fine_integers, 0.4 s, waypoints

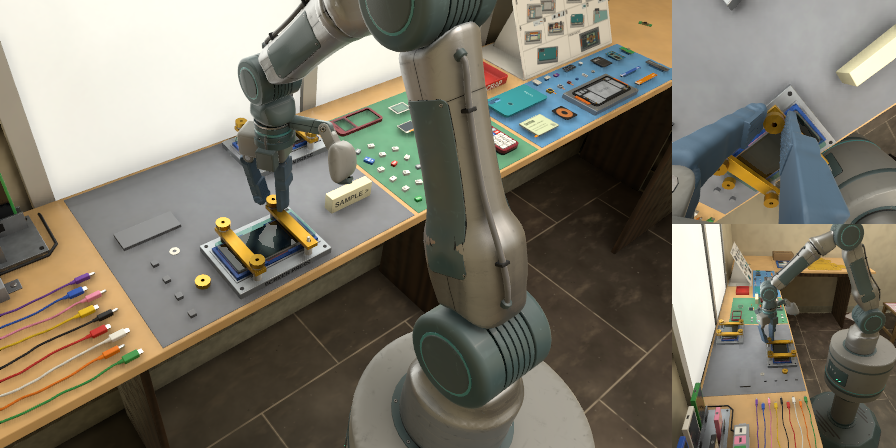R 449 -209 59, -6 -1 -100, -98 -16 6, 23. Base. Camera 22 474 760, 30 -67 -68, -88 -47 6
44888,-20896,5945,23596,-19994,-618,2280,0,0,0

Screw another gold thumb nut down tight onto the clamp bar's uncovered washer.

45145,-19745,5907,11841,-28823,-895,1299,-1,3,0
